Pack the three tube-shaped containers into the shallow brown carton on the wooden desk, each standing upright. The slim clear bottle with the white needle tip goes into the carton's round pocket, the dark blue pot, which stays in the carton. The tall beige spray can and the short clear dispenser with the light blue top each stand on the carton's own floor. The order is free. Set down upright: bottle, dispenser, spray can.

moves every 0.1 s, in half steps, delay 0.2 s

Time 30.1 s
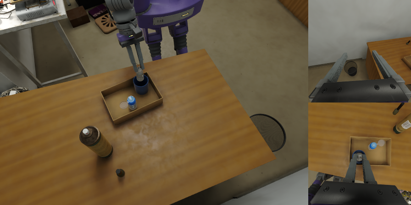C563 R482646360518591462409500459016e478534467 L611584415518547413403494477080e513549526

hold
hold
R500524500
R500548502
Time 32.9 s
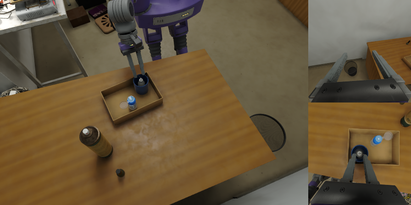C563 R481658363518591462409501459023e478535457 L611584415518547413403494477080e513549526

hold
hold
R492482496500502500540
R484462489500502500540
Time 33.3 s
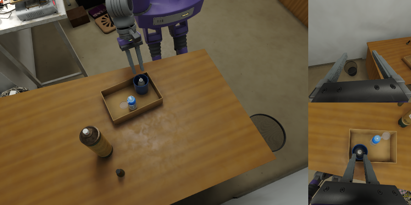C563 R480655364518591462409501459023e478534463 L611584415518547413403494477080e513549526

R475450471500504500540
R468448449498508500540
R463448432498512500540
R461450424500516500529
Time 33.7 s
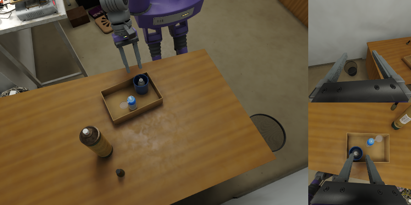C563 R476647360517591461408501461044e478534466 L611584415518547413403494477080e513549526

R459454420500516502500
R459458416498514502500
R459462416498514500500
R457466416498516500500
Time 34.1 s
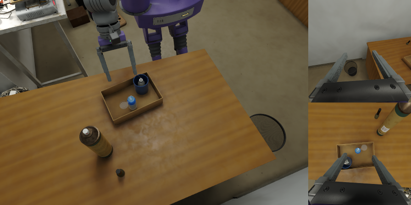C563 R467635341512591459404500473080e477535457 L611584415518547413403494477080e513549526

R458468414498516500500
R460468414498516500500
R461472420498514500500
R463476426498512500500
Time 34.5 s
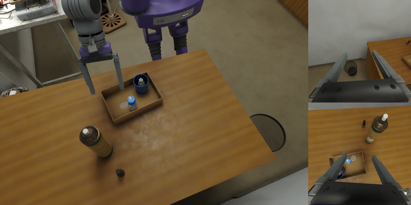C563 R458629325508590458402500483080e475537448 L611584415518547413403494477080e513549526

R467480437498510500500
R474484447498508502500
R480488457
R485490469498502500500
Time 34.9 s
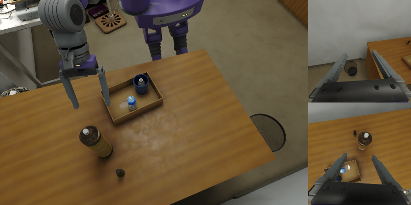C563 R451624310504590457400500491080e472542436 L611584415518547413403494477080e513549526

R493494484
hold
R500500500
hold
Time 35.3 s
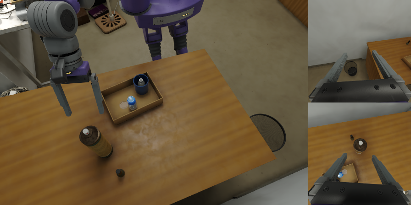C563 R448622304503590456400500493080e470545430 L611584415518547413403494477080e513549526

R500504498
R500520490
R501538478
R503554468
R504566462
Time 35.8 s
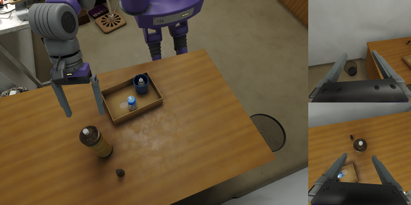C563 R448625303503590456400500493080e469547428 L611584415518547413403494477080e513549526

R504568462
R503562464
R503552468
R501542474
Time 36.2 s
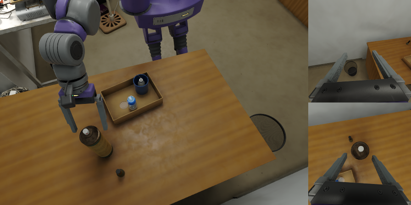C563 R449639295503590456400500492080e468554418 L611584415518547413403494477080e513549526

R501534480
R501524486
R500512494
hold
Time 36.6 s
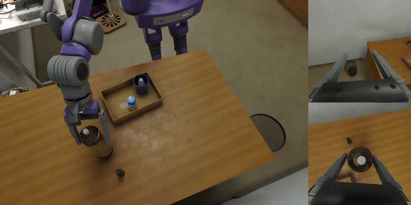C563 R449648289503590456400500493080e467559412 L611584415518547413403494477080e513549526

hold
R500500500500500500460
R500500500500500500460
R500500500500500500460
hold
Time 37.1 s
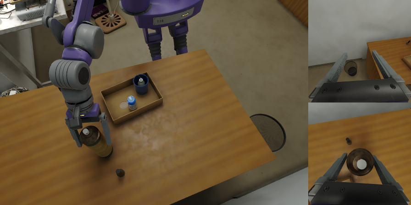C563 R449648289503590456400500493080e467559412 L611584415518547413403494477080e513549526

R500500500500500500460
R500500500502500500490
R500496500502500500490
R502476500500500500490
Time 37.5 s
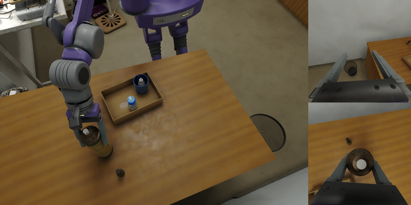C563 R449648289503590456400500493058e467559412 L611584415518547413403494477080e513549526

R502452502
R502428512
R503410526
R508410550
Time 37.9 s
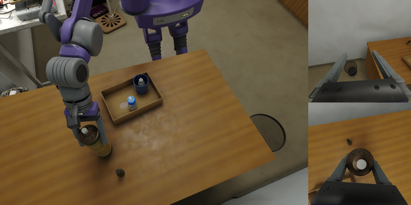C563 R449644289503590457400500493058e467558413 L611584415518547413403494477080e513549526

R511424573
R514448591
R516470603
R518486609
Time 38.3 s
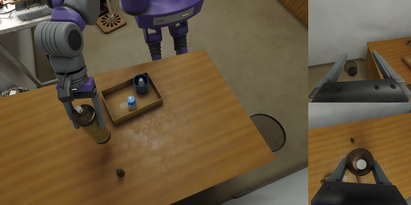C563 R451626299503590456400500493058e470548426 L611584415518547413403494477080e513549526

R518496609
R518504605502498500500
R516510597
R513520581
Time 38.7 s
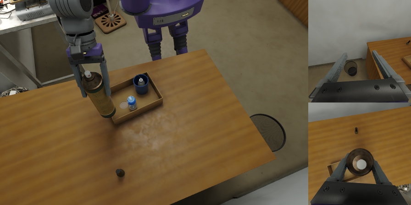C563 R455622325503590456400500493058e476536452 L611584415518547413403494477080e513549526

R510532560
R507536536
R503534516
R502520506
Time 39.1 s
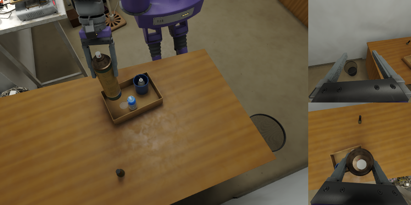C563 R458627340503590456400500492058e478535461 L611584415518547413403494477080e513549526

hold
hold
hold
R500518500
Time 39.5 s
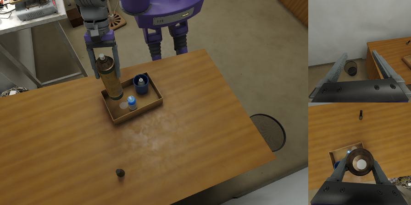C563 R458632342504590457400500492058e478535461 L611584415518547413403494477080e513549526

R500538500
R500548500
R500548502
R500542502
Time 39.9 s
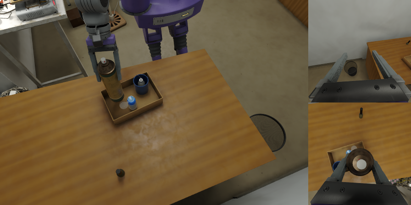C563 R458637342504590457400500492058e477535458 L611584415518547413403494477080e513549526

R500532502
R500522500
R500514500
hold
